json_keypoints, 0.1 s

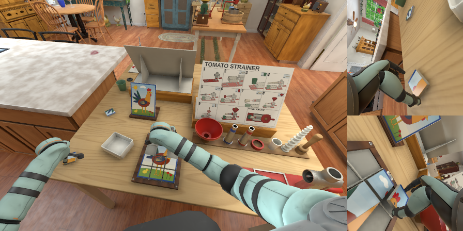R 491 -123 47, -12 -29 -95, 93 -37 0, 32, tips 13 8 105, 13 67 105, 5 38 52. L 525 386 36, -5 35 -94, -99 -14 -1, 46, tips 13 1 104, 13 -80 105, 5 -37 62. Base. Camera 104 -18 644, 67 -17 -72, -23 -97 1
{"right": {"points": [505.0, -88.6, 161.0, 466.8, -113.4, 47.0, 515.2, -133.0, 46.9], "thumb": [12.7, 7.8, 104.5], "index": [12.6, 67.5, 105.5], "middle": [5.3, 37.9, 52.3]}, "left": {"points": [530.6, 343.8, 147.8, 492.2, 381.2, 35.4, 557.7, 390.8, 35.7], "thumb": [12.9, 0.7, 104.5], "index": [12.6, -79.5, 105.4], "middle": [5.2, -36.6, 62.3]}, "base": [0.0, 0.0, 0.000]}

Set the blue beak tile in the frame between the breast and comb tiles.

{"right": {"points": [504.9, -88.7, 161.2, 473.6, -116.4, 47.2, 508.1, -130.3, 47.1], "thumb": [13.2, 18.4, 103.6], "index": [13.6, 56.1, 104.3], "middle": [5.3, 37.9, 52.2]}, "left": {"points": [529.8, 342.1, 147.8, 491.4, 379.5, 35.4, 557.1, 389.1, 35.8], "thumb": [12.9, 0.8, 104.5], "index": [12.6, -79.9, 105.4], "middle": [5.2, -36.6, 62.4]}, "base": [0.1, 0.0, 0.000]}
